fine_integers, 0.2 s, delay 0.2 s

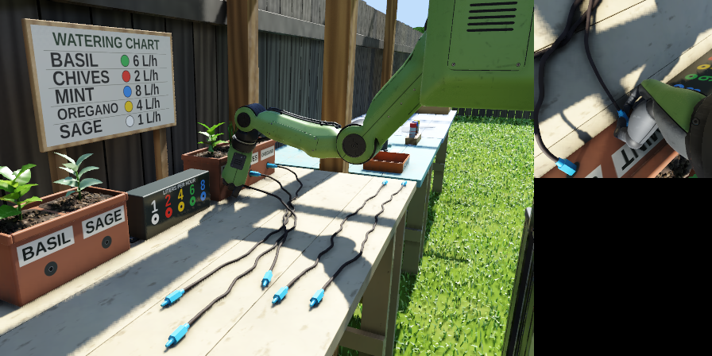R 632 -243 33, 48 -60 -64, -6 71 -71, 1, tips 20 36 106, 19 58 107, 7 46 62, -10 43 55. Base. Camera 50 750 370, 42 -87 -26, -90 -44 0
63234,-24340,3297,-3400,24807,-10055,125,2001,3566,10638,1909,5826,10707,662,4556,6209,-1021,4299,5520,0,0,0

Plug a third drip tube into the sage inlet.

63241,-24308,3193,-3409,24827,-10055,780,1929,3083,10672,1782,6280,10715,664,4554,6218,-1022,4291,5518,-1,0,1
